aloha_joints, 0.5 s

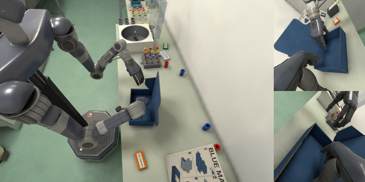R joints 10 33 -25 88 45 -91 -65, 503 -42 85, 21 -1 -98, 5 100 0, 69, tips 15 -12 123, 15 101 125, 6 44 74, -10 40 66, -22 39 60. L joints 20 21 -12 115 39 -101 -46, 450 152 145, 19 -1 -98, -55 83 -11, 89, tips 15 5 124, 21 -99 126, 4 -99 125, -13 -100 121, -27 -96 106. Torso joints 578. Base. Camera 487 -425 838, -2 57 -82, 100 3 0
[0.342, 0.363, -0.211, 2.008, 0.681, -1.765, -0.806, 0.92, 0.015, 0.005, 0.124, 0.021, -0.099, 0.126, 0.004, -0.099, 0.125, -0.013, -0.100, 0.121, -0.027, -0.096, 0.106, 0.166, 0.576, -0.438, 1.527, 0.784, -1.590, -1.133, 0.72, 0.015, -0.012, 0.123, 0.015, 0.101, 0.125, 0.006, 0.044, 0.074, -0.010, 0.040, 0.066, -0.022, 0.039, 0.060, 0.578, 0.000, 0.000, 0.000]

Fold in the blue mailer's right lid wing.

[0.173, 0.474, -0.400, 1.870, 0.584, -1.694, -0.761, 0.92, 0.015, 0.004, 0.125, 0.021, -0.099, 0.126, 0.004, -0.098, 0.125, -0.013, -0.099, 0.121, -0.028, -0.099, 0.105, 0.284, 0.628, -0.323, 1.587, 0.930, -1.828, -1.036, 0.72, 0.015, -0.012, 0.123, 0.015, 0.105, 0.123, 0.006, 0.044, 0.074, -0.010, 0.040, 0.066, -0.021, 0.039, 0.060, 0.579, 0.000, 0.000, 0.000]
